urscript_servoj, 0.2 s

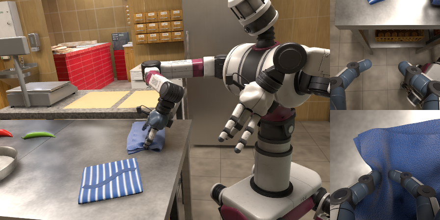R joints 103 41 84 118 60 95 20, 580 -202 -19, 42 -26 -87, -53 -85 0, 10, tips 0 -15 145, 23 102 129, 0 13 146, -23 103 129. L joints 126 68 87 123 104 66 -83, 530 202 150, 37 -44 -82, -77 -64 0, 40, tips 0 30 145, 23 -102 129, 0 -28 146, -23 -102 129. Torso joints 151. Camera 1024 667 446, -50 -80 -32, -83 55 -8
servoj([1.8052, 0.7113, 1.4636, 2.0668, 1.0467, 1.6592, 0.3505]) # right
rq_move(235) # right
set_thumb([0.000, -0.015, 0.145]) # right
set_index([0.023, 0.102, 0.129]) # right
set_middle([0.000, 0.013, 0.146]) # right
set_ring([-0.023, 0.103, 0.129]) # right
servoj([2.2019, 1.1859, 1.5131, 2.1507, 1.8126, 1.1452, -1.4485]) # left
rq_move(174) # left
set_thumb([0.000, 0.030, 0.145]) # left
set_index([0.023, -0.102, 0.129]) # left
set_middle([0.000, -0.028, 0.146]) # left
set_ring([-0.023, -0.102, 0.129]) # left
set_torso([0.151])

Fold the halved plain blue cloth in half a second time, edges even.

servoj([1.8031, 0.7164, 1.4596, 2.0676, 1.0457, 1.6569, 0.3475]) # right
rq_move(255) # right
set_thumb([0.000, -0.015, 0.144]) # right
set_middle([0.000, 0.007, 0.147]) # right
set_ring([-0.023, 0.102, 0.129]) # right
servoj([2.2031, 1.1841, 1.5137, 2.1495, 1.8129, 1.1462, -1.4477]) # left
rq_move(173) # left
set_thumb([0.000, 0.031, 0.145]) # left
set_ring([-0.023, -0.103, 0.129]) # left
